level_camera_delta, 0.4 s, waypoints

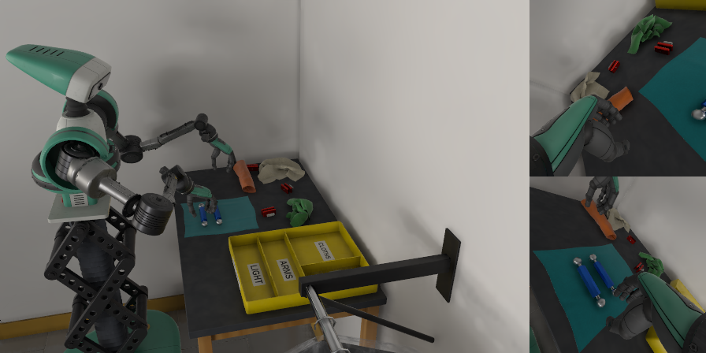R -264 984 1598, -1 100 1, 76 0 65, 40, tips 15 20 124, 21 75 125, 4 75 125, -12 75 121, -27 77 109. L -207 963 1910, -17 99 -1, -98 -17 -10, 39, tips 15 -19 125, 21 -74 126, 4 -74 125, -13 -75 122, -27 -76 110. Base. Camera 1069, -1 47 88, 100 3 0

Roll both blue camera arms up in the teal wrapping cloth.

R467525477500528500499t500500500i500500500m500500500r500500500l500500500 L396538388501510481499t500500500i500500500m500500500r500500500l500500500 B500500500
